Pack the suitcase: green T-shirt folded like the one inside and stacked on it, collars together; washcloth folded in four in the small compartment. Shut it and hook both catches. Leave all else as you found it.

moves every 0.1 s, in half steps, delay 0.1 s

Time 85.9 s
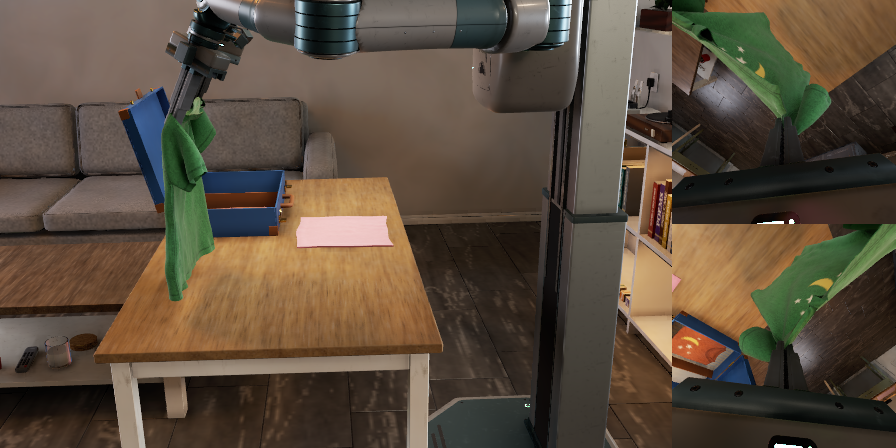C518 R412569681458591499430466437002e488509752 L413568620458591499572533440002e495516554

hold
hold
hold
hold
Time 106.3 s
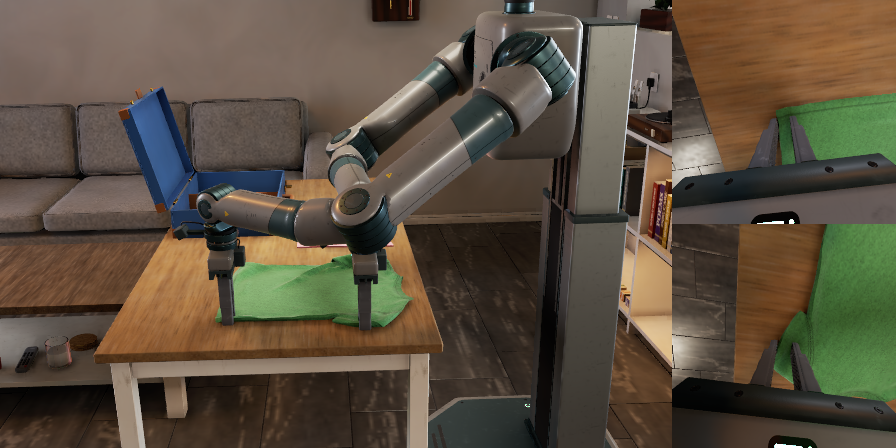C518 R508673604500600509498491600024e506598682 L436673614500600506498494600022e508601565

R500504514500500500493 L504502512500500500494
R500504516 L502502512
R500504514500500500495 L502504512500500500495
R500504516500502500495 L502504512
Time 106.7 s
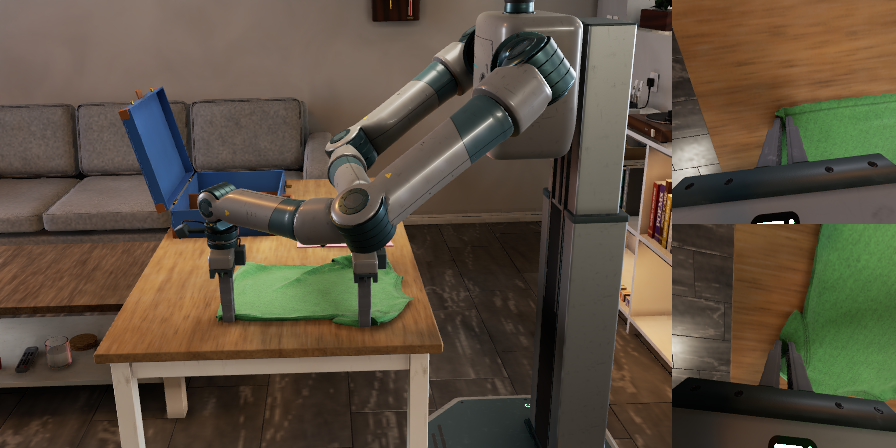C518 R508673605500600509498491600010e505599684 L436673615500600506498494600008e508601566

R500506514 L504504512
L504504510
R500504510500500500500
hold
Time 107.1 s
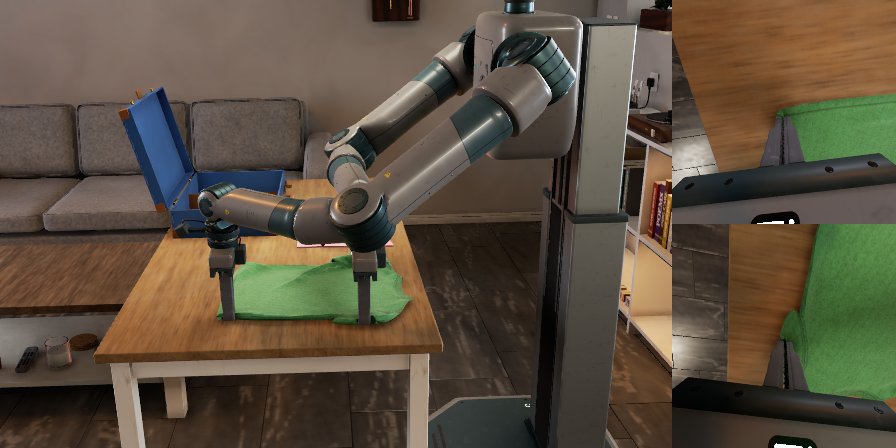C518 R508673607500600508499492600003e505599686 L436673616499600506498494600003e508601567

hold
hold
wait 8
R502490512498500500500 L502494508498502500500
R502476518494500500500 L504484512496502500500
